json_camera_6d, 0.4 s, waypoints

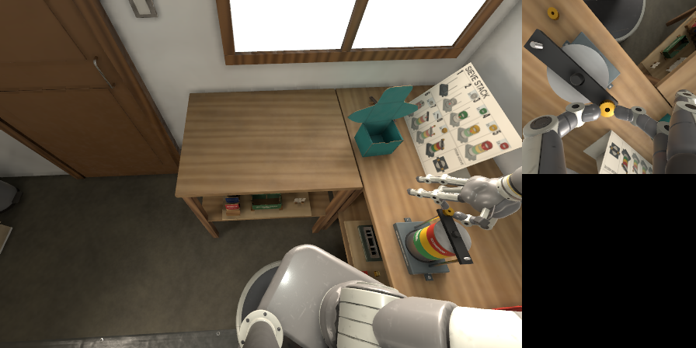R 572 112 699, -7 43 90, -71 -65 26, 20, tips 0 -25 158, 30 114 166, 0 18 161, -30 114 165. Base. Camera 875, 0 -48 -88
{"arm": {"position": [0.572, 0.112, 0.699], "rotation": [-0.699, 0.624, -0.350, -0.712, -0.654, 0.256], "gripper": 0.020, "thumb": [0.000, -0.025, 0.158], "index": [0.030, 0.114, 0.166], "middle": [0.000, 0.018, 0.161], "ring": [-0.030, 0.114, 0.165]}, "base": [0.000, 0.000, 0.000]}

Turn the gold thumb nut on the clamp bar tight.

{"arm": {"position": [0.574, 0.112, 0.699], "rotation": [-1.000, -0.014, 0.000, 0.013, -0.917, 0.399], "gripper": 0.005, "thumb": [0.000, -0.018, 0.155], "index": [0.030, 0.111, 0.168], "middle": [0.000, 0.004, 0.154], "ring": [-0.030, 0.105, 0.171]}, "base": [0.000, 0.000, 0.000]}
